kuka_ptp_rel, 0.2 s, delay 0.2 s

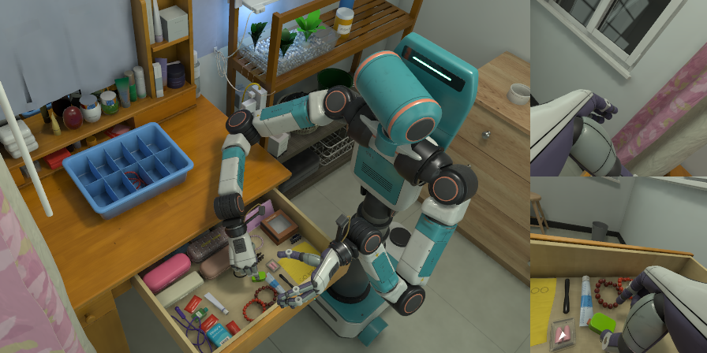R joints 48 48 -57 105 83 -56 -8, 464 -88 697, -28 20 -94, 58 82 0, 24, tips 15 18 122, 15 77 123, 6 36 87, -8 31 78, -18 32 70. L joints 31 13 -18 138 -3 -82 102, 561 90 996, 70 -67 -26, -68 -73 4, 93, tips 15 10 122, 21 -103 119, 4 -105 123, -13 -106 119, -28 -102 98. Torso joints 273. Camera 1036 445 1994, -48 -46 -75, -75 66 8

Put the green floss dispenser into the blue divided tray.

R: PTP_REL {A1 -1.22, A2 -0.72, A3 -0.48, A4 -1.64, A5 -0.42, A6 1.31, A7 -1.59}
